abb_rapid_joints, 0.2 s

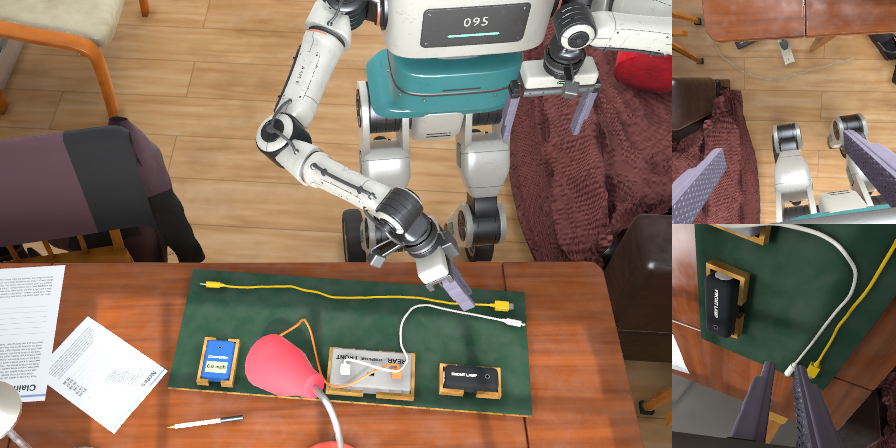R joints 66 30 -58 81 79 -75 131, 592 -69 869, 21 50 -84, -97 4 -22, 21. L joints 105 38 -78 128 -67 99 -87, 300 120 986, 0 0 -100, 0 -100 0, 128. Torso joints 294. Base. Camera 1251 -366 2113, -56 5 -83, 9 100 0
T_ROB_R: MoveAbsJ [66.3,29.8,-57.9,81.1,79.3,-75.0,131.2], vmax, fine, tool0;
T_ROB_R: g_MoveTo 20.5;
T_ROB_L: MoveAbsJ [105.3,37.8,-78.1,127.6,-67.1,98.9,-87.0], vmax, fine, tool0;
T_ROB_L: g_MoveTo 128.0;
Set_torso [294.3];
Set_base [0.0,0.0,0.0];

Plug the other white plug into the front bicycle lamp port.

T_ROB_R: MoveAbsJ [61.4,28.9,-55.8,82.0,81.0,-68.2,141.7], vmax, fine, tool0;
T_ROB_L: MoveAbsJ [105.2,37.8,-78.2,127.7,-67.3,98.8,-87.0], vmax, fine, tool0;
Set_torso [295.6];
Set_base [0.2,0.0,0.0];
